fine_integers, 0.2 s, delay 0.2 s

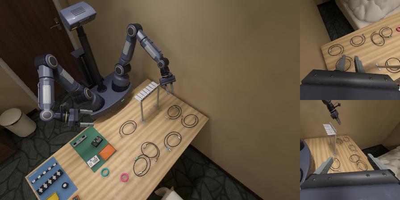R 341 -282 420, 51 74 -43, 86 -42 29, 110. L 523 270 324, 57 -21 -80, -48 -87 -10, 27. Base. Camera 945 -397 1271, -41 43 -80, 73 68 -1
34073,-28188,42043,-19149,-14558,-14448,11000,52264,27039,32367,28174,-7738,9802,2704,0,0,0

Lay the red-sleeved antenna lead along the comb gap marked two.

34132,-28178,42030,-19144,-14566,-14439,11000,58920,29834,25198,28113,-11371,6864,2704,20,-24,-6
